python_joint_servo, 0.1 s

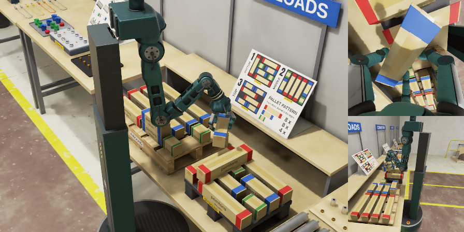R joints 12 -1 137 -12 -98 -166, 372 -83 304, -1 1 -100, -85 52 1, 65, tips 0 -50 153, 32 18 151, -31 18 151. Torso joints 720. Base. Camera -377 -1626 1520, 27 78 -56, 94 -33 -1
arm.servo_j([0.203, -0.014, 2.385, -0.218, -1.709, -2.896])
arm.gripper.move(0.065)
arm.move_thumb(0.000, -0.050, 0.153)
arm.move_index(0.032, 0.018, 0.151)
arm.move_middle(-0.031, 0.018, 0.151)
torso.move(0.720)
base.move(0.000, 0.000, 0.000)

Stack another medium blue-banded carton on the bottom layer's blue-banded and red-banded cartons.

arm.servo_j([0.355, 0.084, 2.277, -0.203, -1.685, -2.922])
arm.gripper.move(0.050)
arm.move_thumb(0.000, -0.027, 0.148)
arm.move_index(0.025, 0.004, 0.147)
arm.move_middle(-0.026, 0.004, 0.148)
